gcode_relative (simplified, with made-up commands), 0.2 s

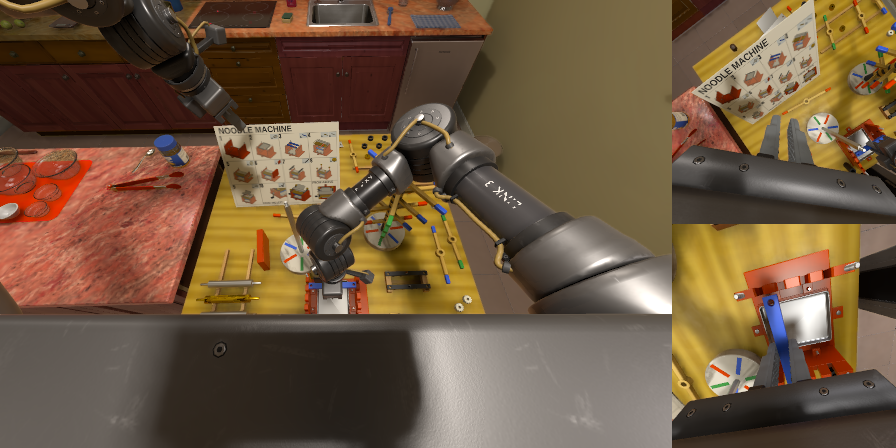R 285 10 112, 0 0 -100, -100 -2 0, 15. L 568 224 428, 35 -17 -92, -70 -70 -13, 12. Base. Head 0 60. Camera 117 0 752, 50 0 -87, 0 -100 0

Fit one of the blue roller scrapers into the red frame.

T1 G91 G1 X-0.1 Y-0.8 Z-16.3 A0.0 B0.0 C0.0 S0.0
